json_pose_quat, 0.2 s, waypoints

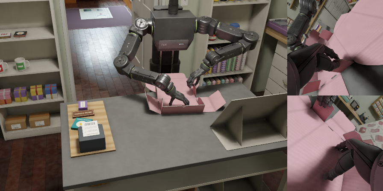R 504 -38 13, 1 2 -100, 6 100 2, 81, tips 13 -8 103, 18 89 104, 3 90 105, -10 90 102, -23 88 86. L 364 94 68, 12 1 -99, 1 100 1, 11, tips 15 -37 103, 20 -47 104, 3 -74 105, -11 -74 102, -23 -76 91. Base. Camera 1923 -443 975, -85 12 -52, 13 99 1
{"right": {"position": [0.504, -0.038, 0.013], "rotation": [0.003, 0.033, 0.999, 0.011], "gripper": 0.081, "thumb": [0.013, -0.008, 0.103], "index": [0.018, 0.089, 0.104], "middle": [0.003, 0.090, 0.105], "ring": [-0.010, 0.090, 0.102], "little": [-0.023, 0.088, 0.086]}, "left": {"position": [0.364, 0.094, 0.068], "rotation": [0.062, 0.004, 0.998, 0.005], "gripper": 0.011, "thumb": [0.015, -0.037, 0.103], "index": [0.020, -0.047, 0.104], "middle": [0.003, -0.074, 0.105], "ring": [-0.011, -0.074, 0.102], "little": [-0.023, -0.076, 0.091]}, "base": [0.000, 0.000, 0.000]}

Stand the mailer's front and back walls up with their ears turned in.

{"right": {"position": [0.503, -0.038, 0.006], "rotation": [-0.002, 0.031, 1.000, 0.000], "thumb": [0.014, -0.006, 0.104], "index": [0.018, 0.089, 0.105], "middle": [0.003, 0.092, 0.106], "ring": [-0.010, 0.089, 0.102]}, "left": {"position": [0.380, 0.094, 0.075], "rotation": [0.012, -0.009, 1.000, 0.016], "gripper": 0.000, "thumb": [0.014, -0.051, 0.096], "index": [0.018, -0.036, 0.099], "middle": [0.003, -0.075, 0.105], "ring": [-0.011, -0.075, 0.102], "little": [-0.023, -0.076, 0.092]}}
